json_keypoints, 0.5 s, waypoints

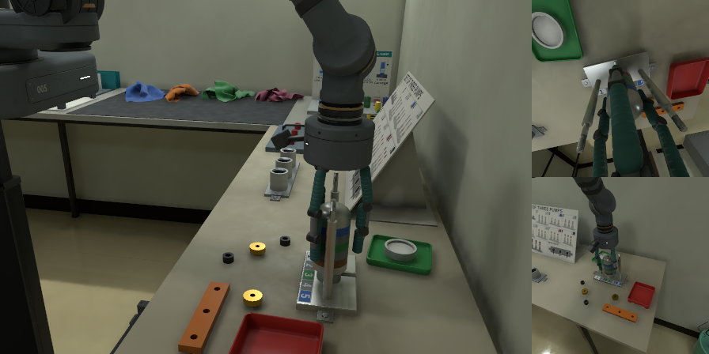R 649 -53 78, -1 0 -100, 50 -87 0, 70. Base. Camera 658 -694 429, -17 92 -36, 98 18 1
{"arm": {"points": [649.8, -52.7, 197.8, 626.5, -13.8, 78.0, 671.5, -91.4, 77.5]}, "base": [0.0, 0.0, 0.000]}

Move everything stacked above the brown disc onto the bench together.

{"arm": {"points": [648.8, -53.1, 194.8, 630.9, -22.7, 74.9, 665.8, -83.1, 74.7]}, "base": [0.0, -0.2, 0.000]}
